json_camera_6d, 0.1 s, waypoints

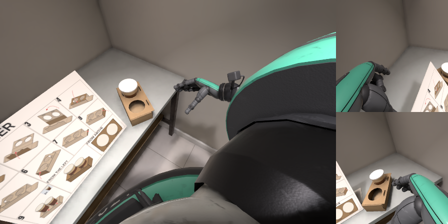R 54 -51 530, -80 50 33, -30 -81 51, 96, tips 15 -11 123, 21 105 124, 4 105 126, -13 106 121, -28 104 103. L -435 -55 330, 29 32 90, 36 83 -41, 72, tips 16 13 123, 15 -105 124, 6 -43 74, -10 -40 66, -22 -39 60. Base. Head -36 54. Camera 593, 3 -56 -83
{"right": {"position": [0.054, -0.051, 0.530], "rotation": [-0.521, -0.308, -0.796, -0.296, -0.810, 0.507], "gripper": 0.096, "thumb": [0.015, -0.011, 0.123], "index": [0.021, 0.105, 0.124], "middle": [0.004, 0.105, 0.126], "ring": [-0.013, 0.106, 0.121], "little": [-0.028, 0.104, 0.103]}, "left": {"position": [-0.435, -0.055, 0.330], "rotation": [0.887, -0.446, -0.122, 0.363, 0.835, -0.414], "gripper": 0.072, "thumb": [0.016, 0.013, 0.123], "index": [0.015, -0.105, 0.124], "middle": [0.006, -0.043, 0.074], "ring": [-0.010, -0.040, 0.066], "little": [-0.022, -0.039, 0.060]}, "base": [0.000, 0.000, 0.000], "head": [-0.628, 0.943]}

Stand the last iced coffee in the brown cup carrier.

{"right": {"position": [0.053, -0.051, 0.532], "rotation": [-0.521, -0.309, -0.796, -0.296, -0.809, 0.508], "gripper": 0.096, "thumb": [0.015, -0.011, 0.123], "index": [0.021, 0.105, 0.124], "middle": [0.004, 0.105, 0.126], "ring": [-0.013, 0.105, 0.121], "little": [-0.028, 0.104, 0.103]}, "left": {"position": [-0.435, -0.056, 0.331], "rotation": [0.886, -0.446, -0.122, 0.363, 0.834, -0.415], "gripper": 0.071, "thumb": [0.016, 0.013, 0.123], "index": [0.015, -0.105, 0.124], "middle": [0.006, -0.043, 0.074], "ring": [-0.010, -0.041, 0.065], "little": [-0.021, -0.039, 0.060]}, "base": [-0.017, 0.041, -0.116], "head": [-0.627, 0.940]}
